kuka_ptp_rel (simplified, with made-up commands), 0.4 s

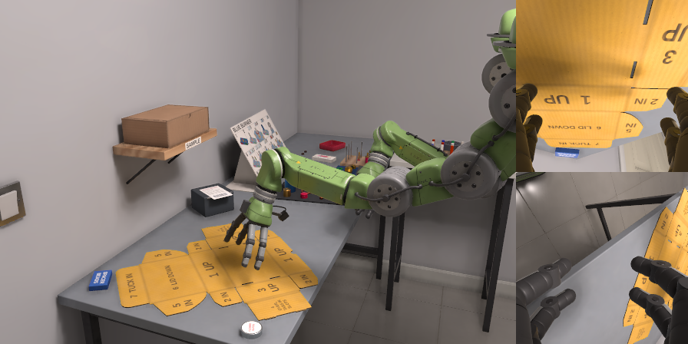R joints 18 -27 51 87 87 -133 -26, 445 -163 963, 22 55 -81, 30 75 59, 60, tips 18 -38 147, 18 37 146, -18 37 146, -18 -37 146. L joints -11 27 25 48 12 -103 -4, 684 169 937, 29 29 -91, -70 72 0, 126, tips 18 74 147, 18 -74 147, -18 -74 147, -18 74 147. Torso joints 791. Base. Camera 193 1173 1525, 38 -87 -31, -92 -40 -2

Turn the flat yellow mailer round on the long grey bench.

R: PTP_REL {A1 -0.76, A2 -0.46, A3 -0.38, A4 0.72, A5 -0.76, A6 0.91, A7 -0.11}
R: GRIP(59.7)
L: PTP_REL {A1 0.00, A2 0.50, A3 -1.52, A4 -0.97, A5 -1.21, A6 2.51, A7 -0.47}
